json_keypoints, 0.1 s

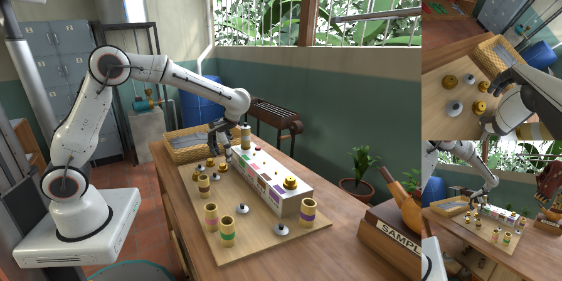R 529 310 93, 9 0 -100, -54 84 -5, 65, tips 21 22 177, 34 108 178, 9 109 178, -14 57 94, -30 56 85. Base. Camera 518 -566 568, -3 91 -42, 100 0 -7
{"arm": {"points": [517.4, 309.9, 212.5, 551.7, 274.6, 95.1, 505.8, 346.2, 91.0], "thumb": [21.4, 22.2, 176.7], "index": [33.6, 108.3, 177.9], "middle": [8.9, 109.0, 177.8], "ring": [-14.2, 56.7, 94.2], "little": [-30.0, 55.7, 84.7]}, "base": [0.0, 0.0, 0.000]}

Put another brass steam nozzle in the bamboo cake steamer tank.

{"arm": {"points": [524.6, 311.7, 211.9, 552.5, 280.2, 92.7, 505.1, 343.6, 91.2], "thumb": [21.4, 24.8, 176.7], "index": [33.6, 106.8, 177.9], "middle": [9.0, 108.5, 177.8], "ring": [-14.2, 57.3, 92.7], "little": [-30.0, 55.2, 83.7]}, "base": [-0.1, 0.2, 0.000]}
